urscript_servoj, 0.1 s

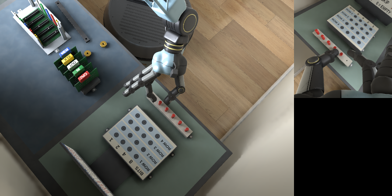R joints 9 83 35 107 24 -56 37, 741 219 876, 68 4 -74, 18 -98 10, 25, tips 0 -25 176, 30 124 157, 0 23 178, -30 123 159. Torso joints 795. Base. Camera 1048 215 1783, -30 -4 -95, -28 96 4
servoj([0.1598, 1.4471, 0.6060, 1.8646, 0.4206, -0.9792, 0.6530])
rq_move(213)
set_thumb([0.000, -0.025, 0.176])
set_index([0.030, 0.124, 0.157])
set_middle([0.000, 0.023, 0.178])
set_ring([-0.030, 0.123, 0.159])
set_torso([0.795])
set_base([0.000, 0.000, 0.0000])

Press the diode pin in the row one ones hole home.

servoj([0.1584, 1.4549, 0.6042, 1.8625, 0.4138, -0.9817, 0.6569])
rq_move(214)
set_index([0.030, 0.125, 0.157])
set_middle([0.000, 0.023, 0.179])
set_ring([-0.030, 0.125, 0.157])
set_base([0.000, 0.000, 0.0002])
